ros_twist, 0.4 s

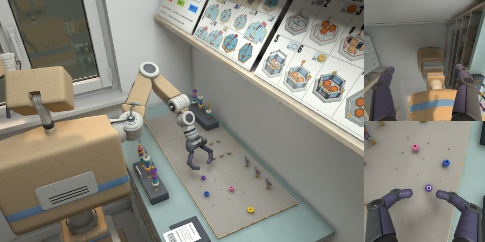R -57 -558 71, -50 -12 -86, -23 97 0, 44, tips 0 -31 130, 0 30 131. L 397 98 320, 0 0 -100, 0 -100 0, 126, tips 0 75 146, 0 -74 147. Base. Camera -953 -87 1001, 77 -32 -56, -42 -91 -5

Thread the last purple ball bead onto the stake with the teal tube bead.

right_twist: {linear: {x: -0.040, y: 0.024, z: -0.050}, angular: {x: 0.01, y: -0.01, z: -0.45}}
right_gripper: {position: 0.044}
right_thumb: {thumb_x: 0.000, thumb_y: 0.000, thumb_z: 0.000}
right_index: {index_x: 0.000, index_y: 0.000, index_z: 0.000}
left_twist: {linear: {x: 0.000, y: 0.000, z: 0.000}, angular: {x: 0.00, y: 0.00, z: 0.00}}
left_gripper: {position: 0.126}
left_thumb: {thumb_x: 0.000, thumb_y: 0.000, thumb_z: 0.000}
left_index: {index_x: 0.000, index_y: 0.000, index_z: 0.000}
cmd_vel: {linear: {x: 0.000, y: 0.000}, angular: {z: 0.000}}
